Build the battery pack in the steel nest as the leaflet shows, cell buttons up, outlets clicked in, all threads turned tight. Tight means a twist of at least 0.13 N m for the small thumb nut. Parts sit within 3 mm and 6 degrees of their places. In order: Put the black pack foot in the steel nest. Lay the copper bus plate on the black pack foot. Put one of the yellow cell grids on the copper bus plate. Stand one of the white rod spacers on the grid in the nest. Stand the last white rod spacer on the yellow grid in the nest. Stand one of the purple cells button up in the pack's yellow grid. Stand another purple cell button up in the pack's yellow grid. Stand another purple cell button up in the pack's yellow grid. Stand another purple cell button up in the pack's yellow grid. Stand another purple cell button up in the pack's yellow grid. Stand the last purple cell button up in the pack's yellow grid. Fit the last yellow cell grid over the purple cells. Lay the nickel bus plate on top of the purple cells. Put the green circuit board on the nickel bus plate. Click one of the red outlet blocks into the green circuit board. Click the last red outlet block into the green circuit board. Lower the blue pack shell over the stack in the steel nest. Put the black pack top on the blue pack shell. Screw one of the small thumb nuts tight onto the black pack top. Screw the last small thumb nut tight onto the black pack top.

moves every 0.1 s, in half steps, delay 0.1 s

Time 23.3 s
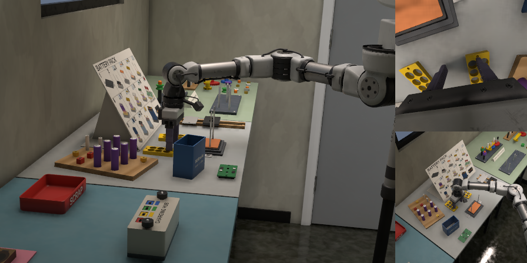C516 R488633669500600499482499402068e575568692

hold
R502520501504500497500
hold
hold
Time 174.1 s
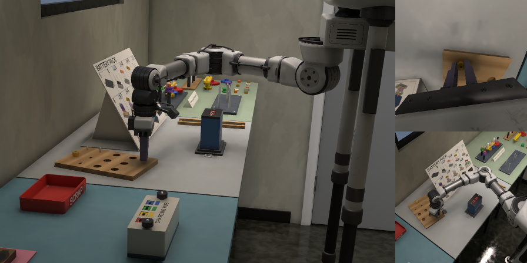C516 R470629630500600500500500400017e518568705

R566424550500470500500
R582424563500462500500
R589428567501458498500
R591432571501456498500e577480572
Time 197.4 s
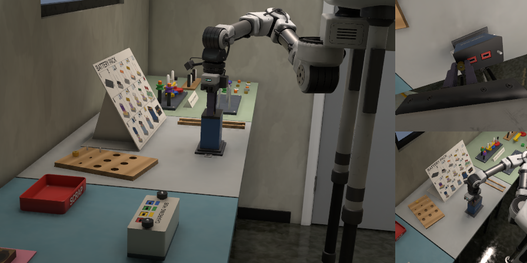C516 R517604666500600500538500592018e571539739

R500500500500626500500e501496498
R500500500500626500500e499496497
R500500500500626500500e501492498
R500500500500620500500
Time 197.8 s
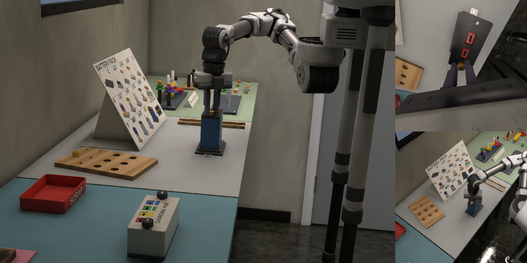C516 R517604666500600500596500529018e571538738

R500500500500578500500
R500500500500532500500
hold
hold
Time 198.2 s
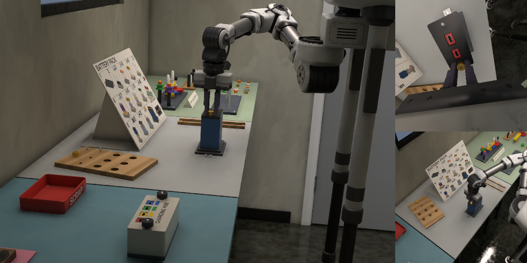C516 R517604666500600500596500472018e572535737

R500500500500496500510
R500500500500488500507
R500500500500450500500e493528508
R500500500500408500500
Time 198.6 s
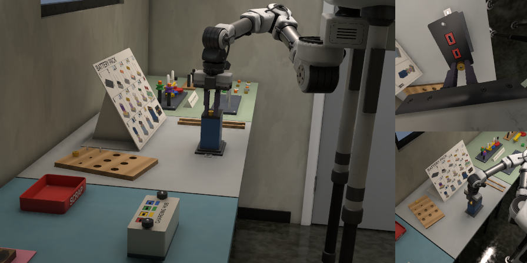C516 R517604666500600500597500475018e572535737

R500500500500384500500
R500500500500378500500
R500500500500378500500
R500500500500380500500e484550507
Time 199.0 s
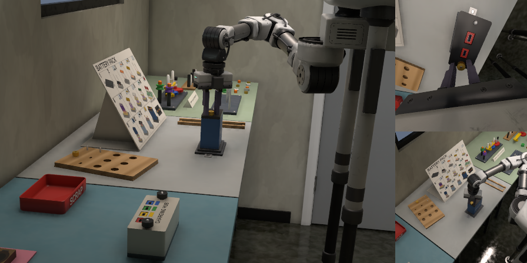C516 R518604666500600500589500547025e570544740

R500500500500380500500
R500500500500380500500
R500500500502380501500
R500500500502378501500
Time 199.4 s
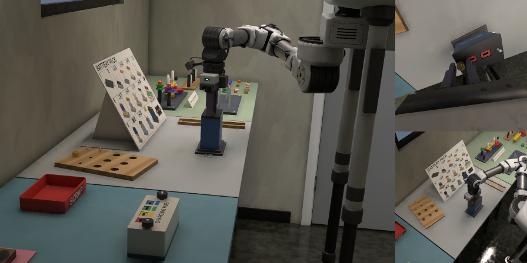C516 R517604666500600500523500597025e567554741

R500500500500378500500e493524501
R500500500500380500500e498504499
R500500500500380500500
R500500500500380500500e504494502
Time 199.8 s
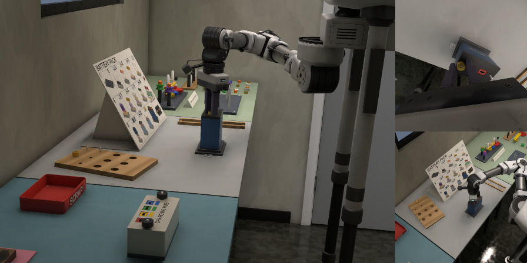C516 R517604666500600500442500581025e565558741

R500502500500378500500e504496502
R500500500500378500500
R500500500500380500500e500502500
R500500500500380500500e502498501
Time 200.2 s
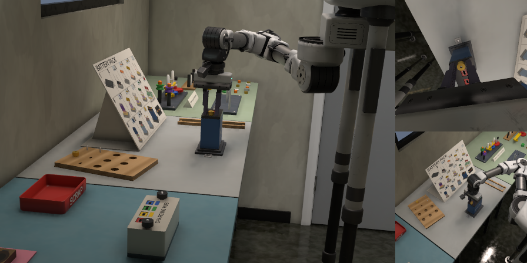C516 R518604666500600500400500509025e565559741

R500500500500380500500e504494502
R500500500500378500500e504494502
R499500502500378500500
R500500500500380500500e500500500
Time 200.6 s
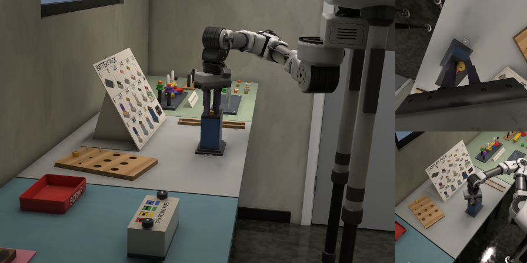C516 R517604666500600500427500431025e566558741

R500500500500380500500e502498501
R500500500500388500484
R500500500500428500500
R500500500500482500500
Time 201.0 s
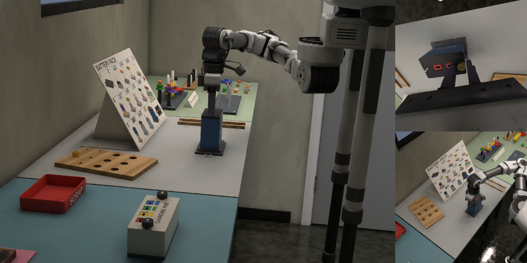C516 R518604666500600500502500400025e565559741

R501500498500544500500
R500500500500592500500
R500500500500614500500
R500500500500620500500
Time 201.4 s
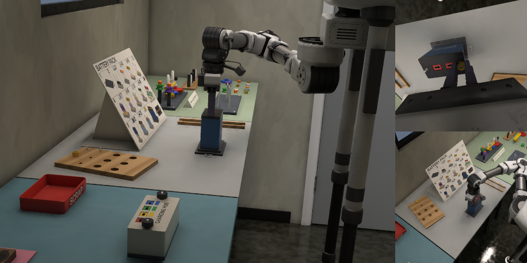C516 R517604666500600500483500402017e566558741

R500500500500620500500
R500500500500620500500
R500500500500620500500
R500500500500620500500e513446489
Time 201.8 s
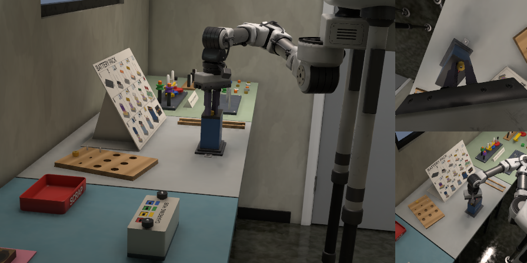C516 R517604666500600500415500448017e568549741

R498500499500618500500
R500500500500618500500e510460490
R500500500500620500500e504490497
R500500500500620500500
